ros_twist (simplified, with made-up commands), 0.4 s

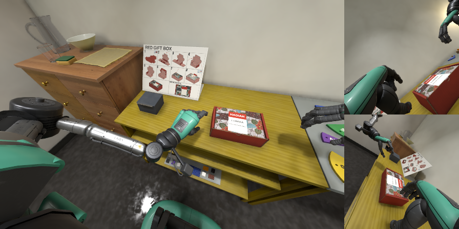R 512 -297 887, 8 24 -97, 31 92 25, 68, tips 15 6 124, 21 89 126, 4 88 126, -12 89 121, -28 90 109. L 464 58 859, 71 -32 -63, -57 25 -78, 33, tips 15 -14 124, 15 -80 125, 6 -43 74, -10 -40 66, -21 -39 60. Base. Camera 169 33 1222, 60 30 -74, 37 -92 -8

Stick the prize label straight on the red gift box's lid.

finished: true
